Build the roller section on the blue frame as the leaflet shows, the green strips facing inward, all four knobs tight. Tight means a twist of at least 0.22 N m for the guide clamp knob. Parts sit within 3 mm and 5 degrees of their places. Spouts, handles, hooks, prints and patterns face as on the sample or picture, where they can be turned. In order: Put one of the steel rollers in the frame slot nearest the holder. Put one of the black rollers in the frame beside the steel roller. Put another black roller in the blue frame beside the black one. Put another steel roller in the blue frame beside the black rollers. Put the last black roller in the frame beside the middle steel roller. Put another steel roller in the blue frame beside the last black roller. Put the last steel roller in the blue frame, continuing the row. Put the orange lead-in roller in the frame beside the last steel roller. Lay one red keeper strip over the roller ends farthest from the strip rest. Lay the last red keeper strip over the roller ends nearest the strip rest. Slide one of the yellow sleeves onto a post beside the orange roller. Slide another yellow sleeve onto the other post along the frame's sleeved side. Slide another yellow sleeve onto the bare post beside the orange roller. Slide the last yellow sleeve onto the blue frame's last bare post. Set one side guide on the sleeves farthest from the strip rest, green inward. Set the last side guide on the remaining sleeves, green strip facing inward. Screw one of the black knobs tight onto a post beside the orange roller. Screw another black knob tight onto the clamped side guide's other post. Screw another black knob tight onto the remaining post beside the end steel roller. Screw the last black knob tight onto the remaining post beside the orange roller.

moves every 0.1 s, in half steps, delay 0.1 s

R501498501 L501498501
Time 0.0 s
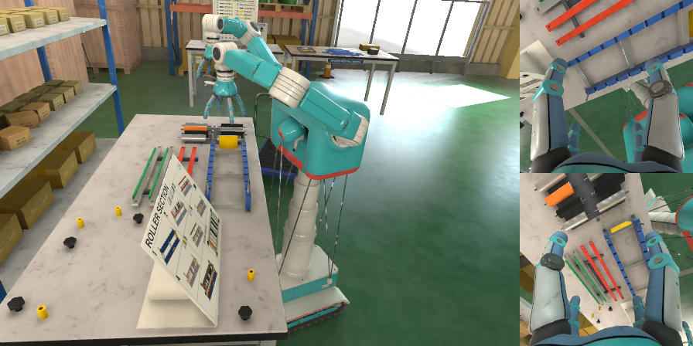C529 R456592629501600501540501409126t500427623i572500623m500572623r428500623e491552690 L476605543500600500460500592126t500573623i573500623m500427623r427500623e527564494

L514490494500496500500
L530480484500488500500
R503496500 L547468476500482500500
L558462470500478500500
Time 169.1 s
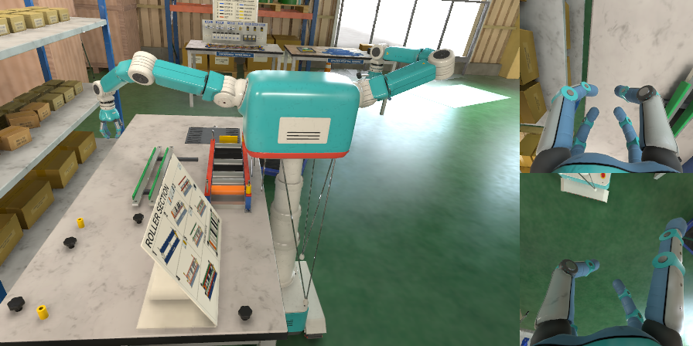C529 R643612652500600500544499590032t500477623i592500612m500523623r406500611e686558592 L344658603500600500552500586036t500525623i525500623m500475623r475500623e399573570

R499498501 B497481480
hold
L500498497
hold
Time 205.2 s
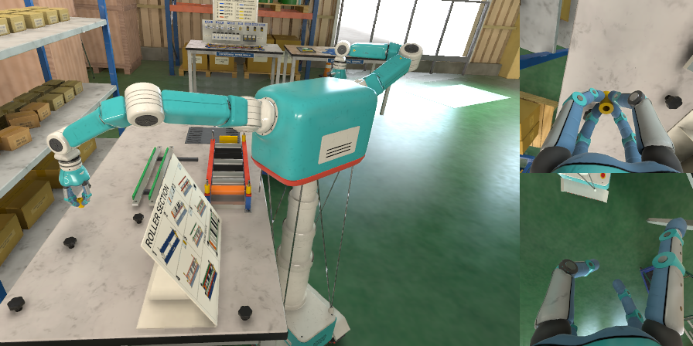C529 R601612657500600500493500600032t500477623i592500612m500523623r406500611e668559629 L368659477500600500532500595012t500513623i513500623m500487623r487500623e431573466

L558482592
L560486593
L560486593500500500500
L560486593
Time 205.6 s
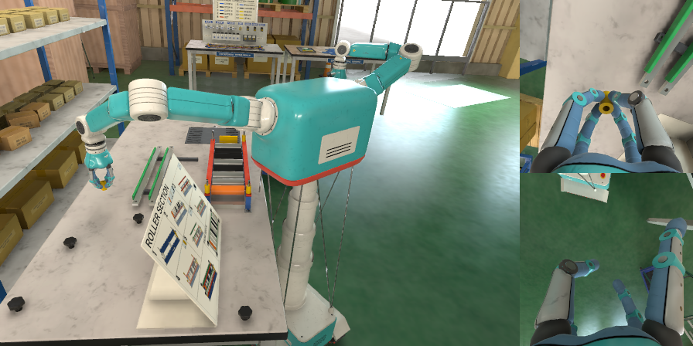C529 R601612657500600500493500600032t500477623i592500612m500523623r406500611e668559629 L380655497500600500532500595012t500513623i513500623m500487623r487500623e434569462

L558486592
L558486592
L560486593
L560486593e479498538
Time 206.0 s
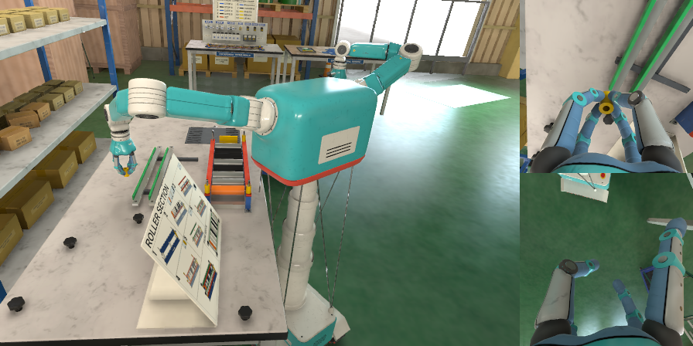C529 R601612657500600500493500600032t500477623i592500612m500523623r406500611e668559629 L392652517500600500532501595012t500513623i513500623m500487623r487500623e433569465

L558486592
L558484594
L561488592
L561488592501498499500
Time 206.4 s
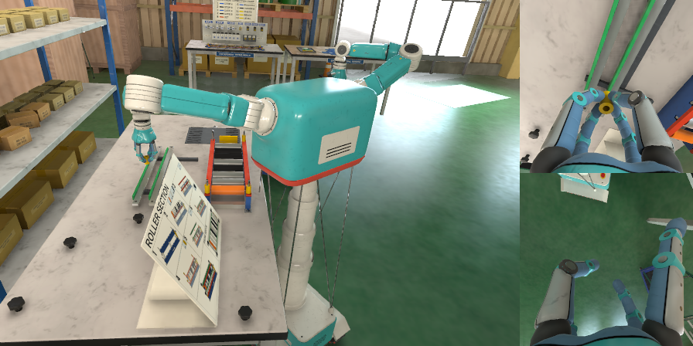C529 R601612657500600500493500600032t500477623i592500612m500523623r406500611e668559629 L405650537500600500532500595012t500513623i513500623m500487623r487500623e428569474

L558486592
L558486592
L560486593e482498586
L561486592e488496592
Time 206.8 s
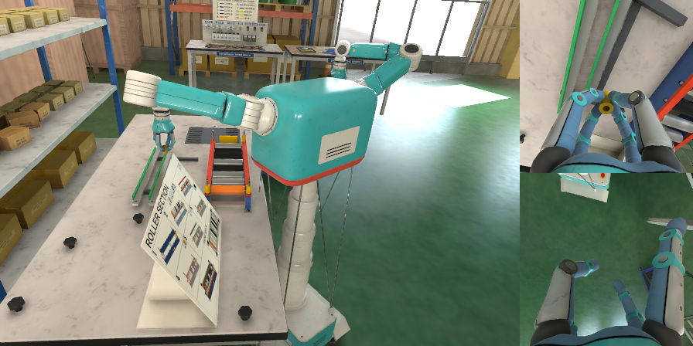C529 R601612657500600501493500600032t500477623i592500612m500523623r406500611e668559629 L417647557500600500531500595012t500513623i513500623m500487623r487500623e422569489

L560484593e493496592
L558486592e499500595
L560486590e505502595
L561486592t500489494i483501490m500515492r516501491e512500596
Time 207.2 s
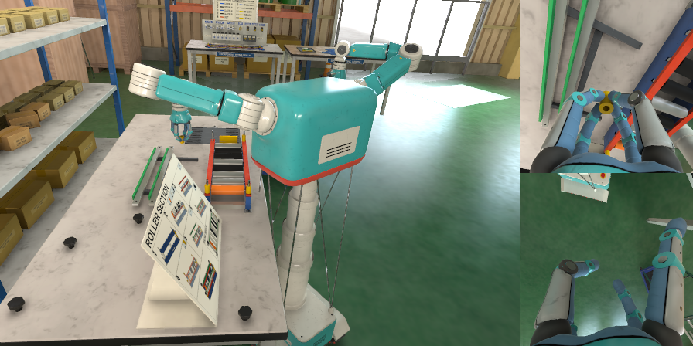C529 R601612657500600500493500600032t500477623i592500612m500523623r406500611e668559629 L430645577500600500531500595012t500513623i513500623m500487623r487500623e421568509

L561486592
L561484592
L558486592
L557486587
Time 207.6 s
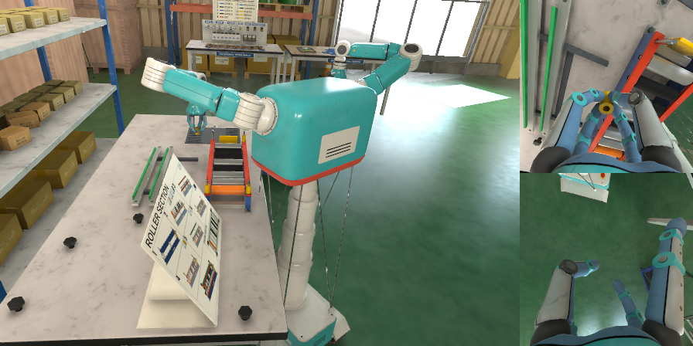C529 R601612658500600500493500600032t500477623i592500612m500523623r406500611e668559629 L443642597500600500531500595012t500513623i512500623m500487623r487500623e424569530

L554486582
L548490570
L538496555
L521508532
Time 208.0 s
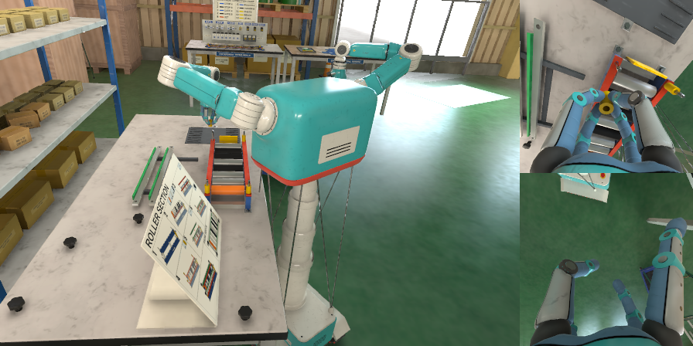C529 R601612658500600500493500600032t500477623i592500612m500523623r406500611e668559629 L454640615500600500531500595012t500513623i512500623m500487623r487500623e433570548

L509518514i483501491r516501492
L501516501i483501491r516501492
L501504499i483501490r516501491
Li483501490r517501491
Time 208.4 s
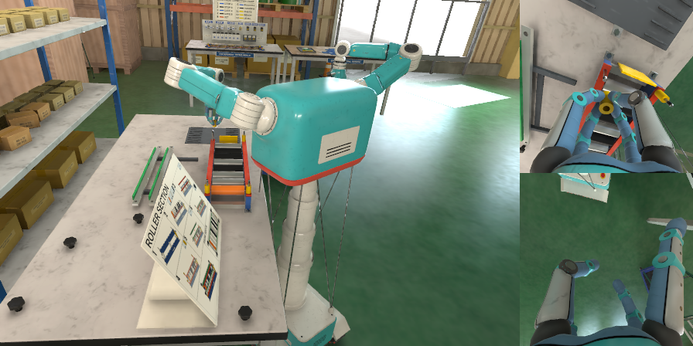C529 R601612658500600500493500600032t500477623i592500612m500523623r406500611e668559629 L457643620500600500531500595012t500513623i513500623m500487623r487500623e435573553

Li483501490r517501491
L499498501i483501490r516501491
L492506511500498500500i483501490m499515492r516501491
L485514521i483501490m499515492r516501491
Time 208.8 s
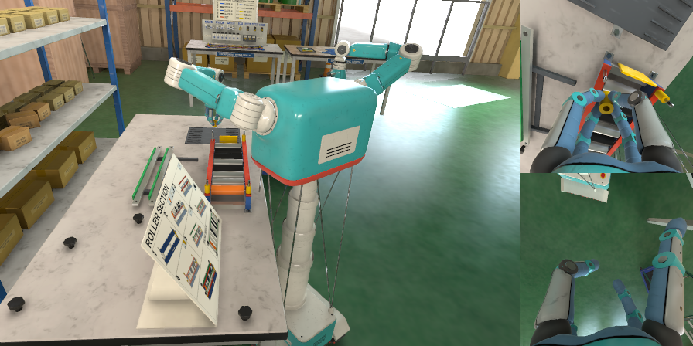C529 R601612658500600500493500600032t500477623i592500612m500523623r406500611e668559629 L457643620500600500531500595012t500513623i512500623m500487623r487500623e435573553

L485520518i483501490m499515492r516501491
L493520510i483501490m499515492r516501491
L500514500i483501490m499515492r516501491
L503508497i483501490m499515492r516501491
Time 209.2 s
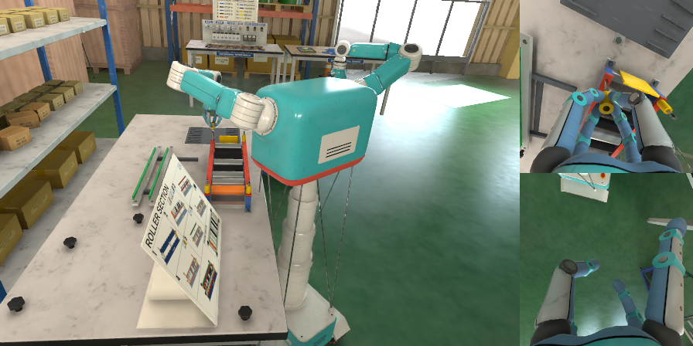C529 R601612658500600500493500600032t500477623i592500612m500523623r406500611e668559629 L454647624500600500530500595012t500513623i512500623m500487623r487500623e437576556

L503504494i483501491m499515492r516501492
L503504494i483501491m499515492r516501492
L501504496i483501490m499515492r516502491
L501504499i483502490m499515492r516502491
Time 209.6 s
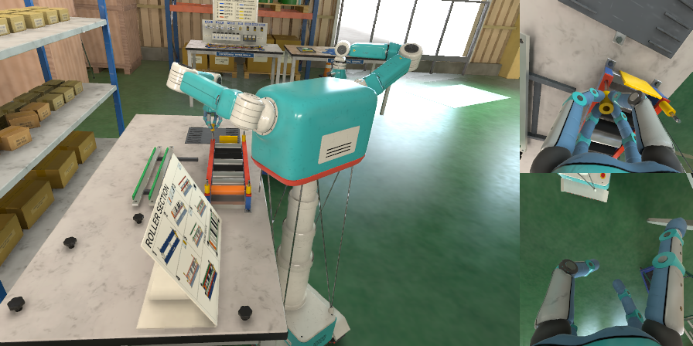C529 R601612658500600500493500600032t500477623i592500612m500523623r406500611e668559629 L454649623500600500530500595012t500513623i513500623m500487623r487500623e437577556

L500506500i483502490m499515492r516502491
L500506500i483502490m499515492r516502491
Li483502490m499515492r516502491
Li483502490m499515492r516502491
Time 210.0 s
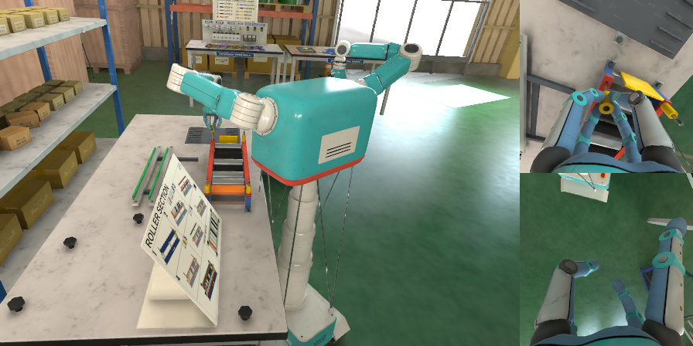C529 R601612658500600500493500600032t500477623i592500612m500523623r406500611e668559629 L454651623500600500530500595012t500513623i512500623m500487623r487500623e437578556

Li483502490m499515492r516502491
Li483502490m499515492r516502491
L501502499i483502490m499515492r516502491
L501522499i483502490m499515492r516502491e504506507
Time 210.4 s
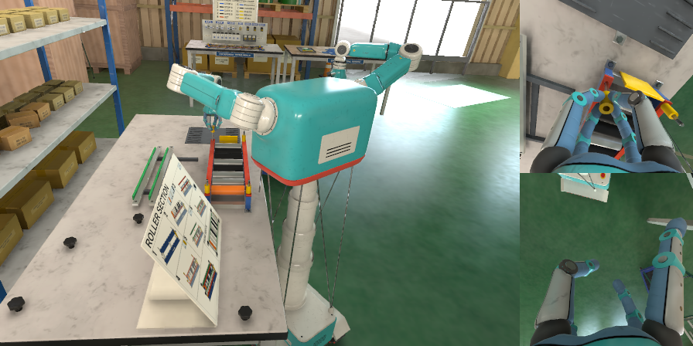C529 R601612658500600500493500600032t500477623i592500612m500523623r406500611e668559629 L454651623500600500530500595012t500513623i512500623m500487623r487500623e437578556

L501542499i483502490m499515492r516502491
L500548500i483502490m499515492r516502491
L500544500i483502490m499515492r516502491
L501526499i483502490m499515492r516502491
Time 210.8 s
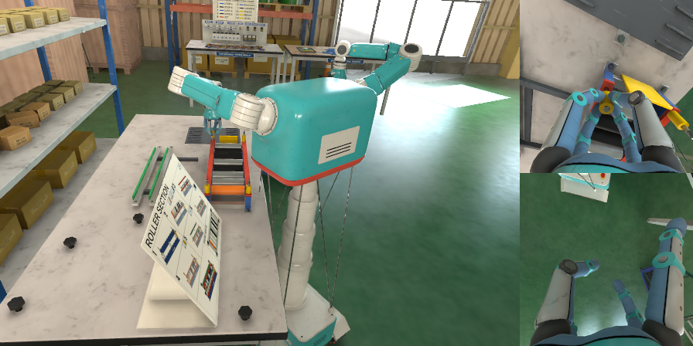C529 R601612658500600500493500600032t500477623i592500612m500523623r406500611e668559629 L454659623500600500530500595012t500513623i512500623m500487623r487500623e437582557

Li483502490m499515492r516502491
Li483502491m499515492r516502492
Li483502491m499515492r516502492
Lt500492495i487501493m499511494r512501494
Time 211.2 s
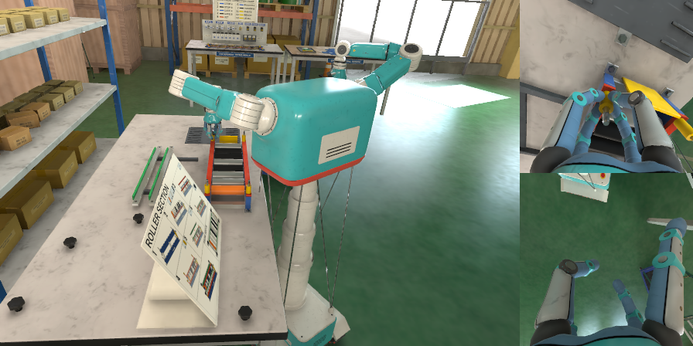C529 R601612658500600500493500600032t500477623i592500612m500523623r406500611e668559629 L454662623500600500530500595012t500512623i512500623m500486623r487500623e437584558

Lt500497499i495501498m500504498r504501498
Lt500501500i501500500m500499500r499500500
Lt500502500i502500500m500498500r498500500
Lt500503500i503500500m500497500r497500500
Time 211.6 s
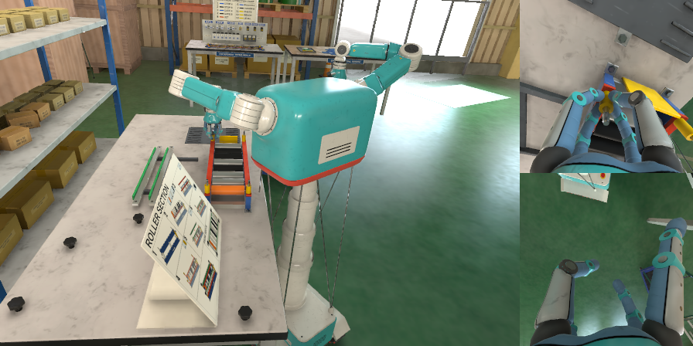C529 R601612658500600500493500600032t500477623i592500612m500523623r406500611e668559629 L454662623500600500530500595014t500513623i513500624m500485623r486500623e437584558

Lt500504500i504500500m500496500r496500500
Lt500510500i510500500m500491500r491500500
Lt500508500
Lt500506500
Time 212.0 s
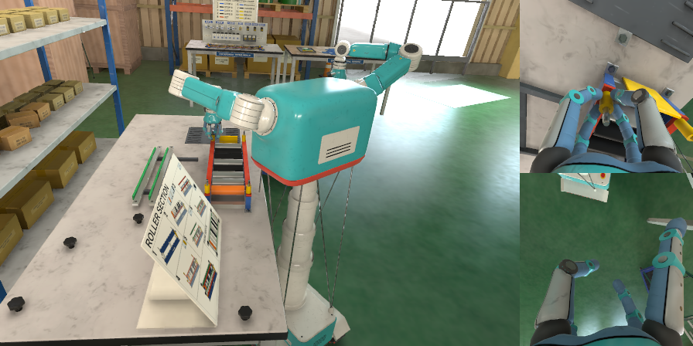C529 R601612658500600500493500600032t500477623i592500612m500523623r406500611e668559629 L454662623500600500530500595024t500519623i518500623m500481623r481500623e437584558

hold
hold
hold
L499474499
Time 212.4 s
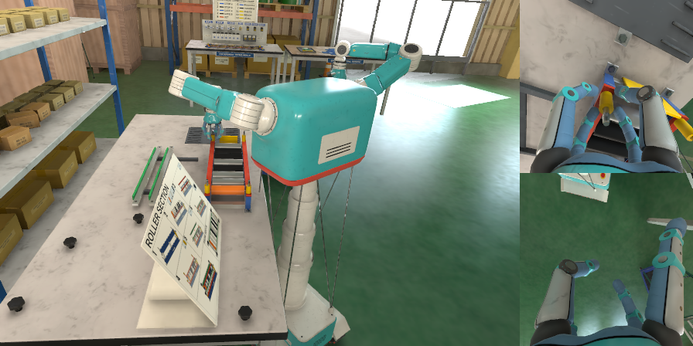C529 R601612658500600500493500600032t500477623i592500612m500523623r406500611e668559629 L454662623500600500530500595035t500524623i525500624m500475623r476500623e437584558

L491450494
L469438486
L443442472
L425460465
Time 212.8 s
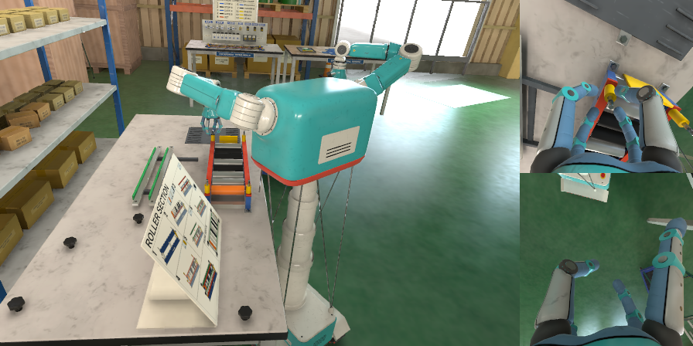C529 R601612658500600500493500600032t500477623i592500612m500523623r406500611e668559629 L451654622500600500530500595036t500525623i525500624m500475623r475500623e436579555

L419482462
L425512465
L436534471
L455542478
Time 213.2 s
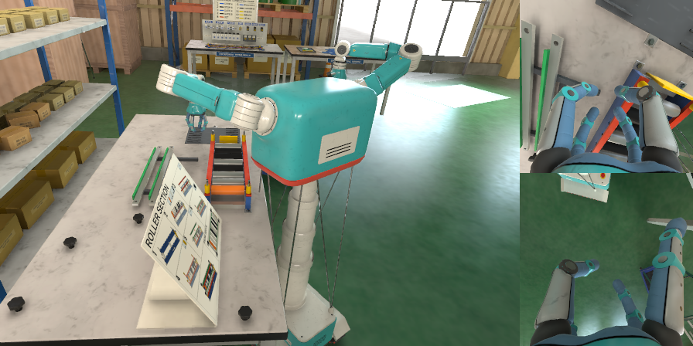C529 R601612658500600500493500600032t500477623i592500612m500523623r406500611e668559629 L435650614500600500530500595036t500525623i525500624m500475623r475500623e429577545

L470532485
L486516492
hold
L500498500
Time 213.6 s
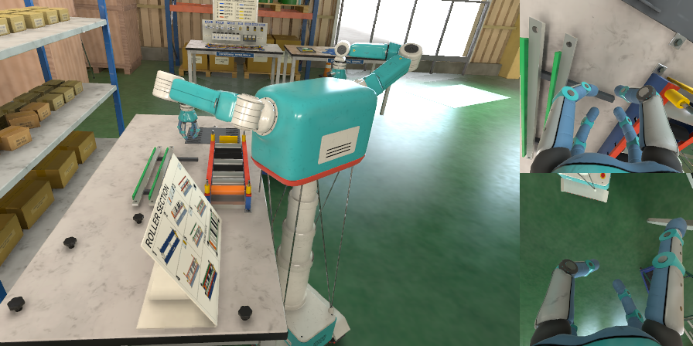C529 R601612658500600500493500600032t500477623i592500612m500523623r406500611e668559629 L428658611500600500530500595036t500525623i525500624m500475623r475500623e427582542

hold
L501498499 B500500501
B500500509
B500500525
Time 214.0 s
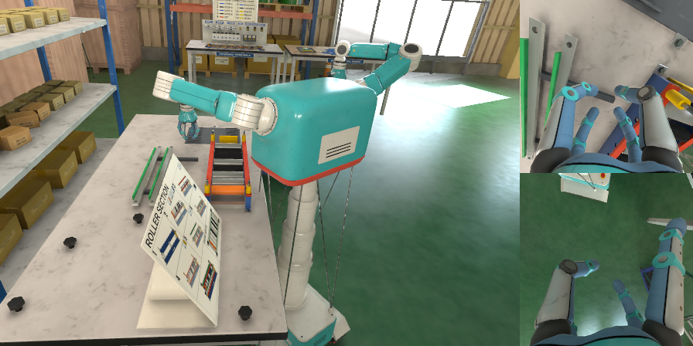C529 R601612658500600500493500600032t500477623i592500612m500523623r406500611e668559629 L428658611500600500530500595036t500525623i525500624m500475623r475500623e427582543

B500500542
R499498499 L499498496 B499501555
B499503563
R497498500 L499498499 B500504568
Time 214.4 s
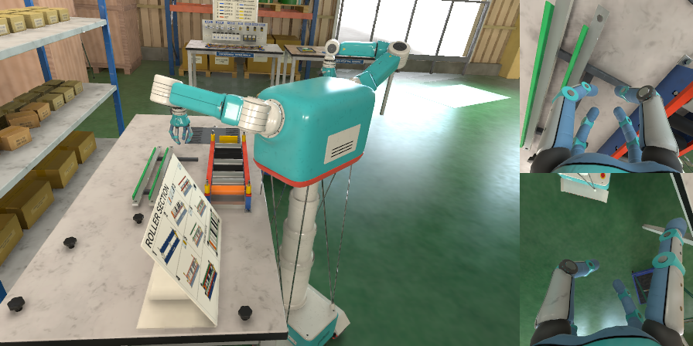C529 R587612663500600500480500598032t500477623i592500612m500523623r406500611e659559640 L421658594500600500518500598036t500525623i525500624m500475623r475500623e429582529

B500506564
B500508555
B500510542
R503498500 B500512525
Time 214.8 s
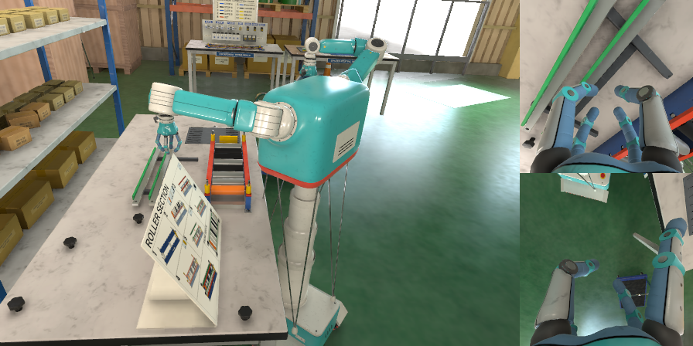C529 R565612667500600500463500593032t500477623i592500612m500523623r406500611e639559659 L414658570500600500500500600036t500525623i525500624m500475623r475500623e434582507

R503498500 L501498501
R506498500 L503496503
hold
L503496500
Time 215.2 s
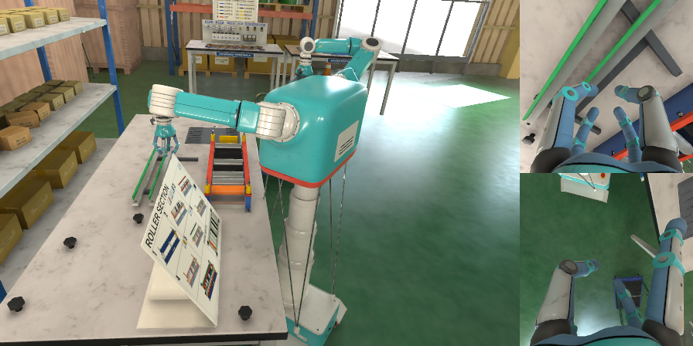C529 R562612668500600500461500592032t500477623i592500612m500523623r406500611e634559663 L414658567500600500497500600036t500525623i525500624m500475623r475500623e435582502

hold
hold
hold
L499496496500508500500t500503500i502500500m500498500r498500500 B500500500
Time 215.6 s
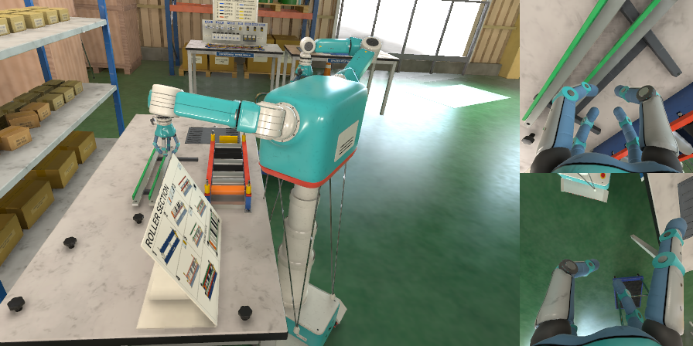C529 R562612668500600500461500592032t500477623i592500612m500523623r406500611e634559663 L413658567500600500497500600036t500525623i525500624m500475623r475500623e435582502

L493498493500518500500t500511500i511500500m500489500r489500500
L486500489500526500500t500514500i514500500m500486500r486500500
L487498487500530500500
L486496486500532500500
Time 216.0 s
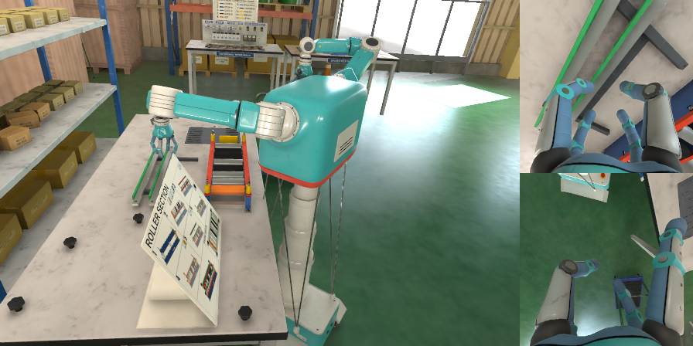C529 R562612668500600500461500592032t500477623i592500612m500523623r406500611e634559663 L411658566500600500512500599056t500536623i534500624m500466623r466500624e435582502

L486496486500534500500
L486500486500534500500
L487504487501534501500
L491514492501532501500
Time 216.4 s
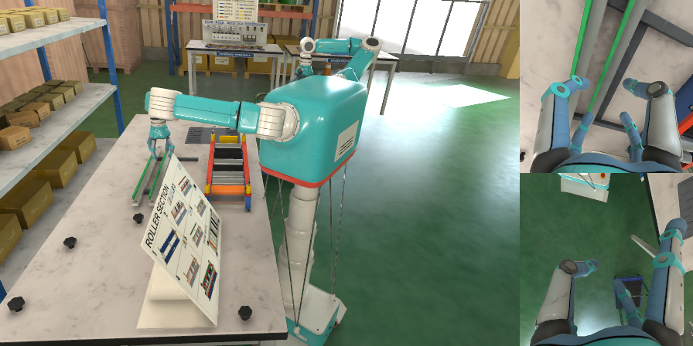C529 R562612668500600500461500592032t500477623i592500612m500523623r406500611e634559663 L409658563500600500533500594064t500539623i539500624m500461623r461500623e435583500

L496526496500532500500
L500534500500532500500
L500532500500530500500
L501524499500522500500
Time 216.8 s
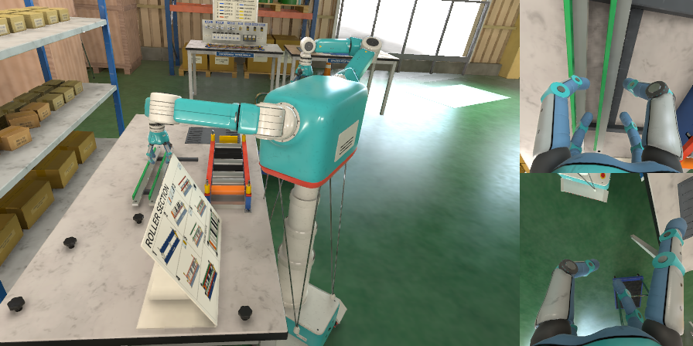C529 R562612668500600500461500592032t500477623i592500612m500523623r406500611e634559663 L407665562500600500557500582064t500539623i539500624m500461623r461500623e435587500

L501518499500516500500
L503508500
hold
L501498499500500500500
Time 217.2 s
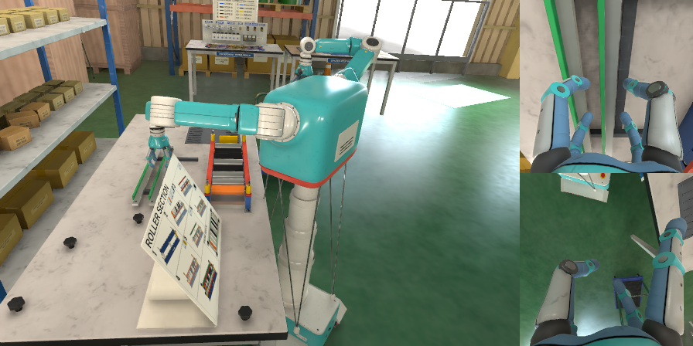C529 R562612668500600500461500592032t500477623i592500612m500523623r406500611e634559663 L407668562500600500565500576064t500539623i539500624m500461623r461500623e435590500

hold
hold
L504518501
L506540503
